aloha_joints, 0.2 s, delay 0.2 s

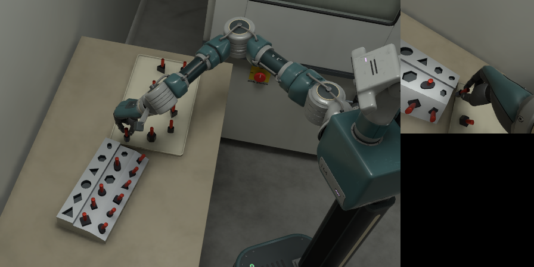R joints 85 72 -93 101 50 -73 80, 558 -413 913, 0 -1 -100, 73 -68 0, 0, tips 15 36 125, 16 58 126, 7 44 67, -10 41 60, -22 41 54. Torso joints 668. Base. Camera 803 566 2213, -28 -55 -79, -94 34 10
[1.477, 1.260, -1.628, 1.760, 0.865, -1.276, 1.397, 0.00, 0.015, 0.036, 0.125, 0.016, 0.058, 0.126, 0.007, 0.044, 0.067, -0.010, 0.041, 0.060, -0.022, 0.041, 0.054, 0.668, 0.000, 0.000, 0.000]

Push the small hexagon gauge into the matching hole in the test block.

[1.513, 1.175, -1.672, 1.751, 0.862, -1.306, 1.461, 0.00, 0.016, 0.044, 0.123, 0.017, 0.050, 0.124, 0.007, 0.043, 0.068, -0.010, 0.041, 0.060, -0.021, 0.041, 0.054, 0.663, 0.000, 0.000, 0.000]
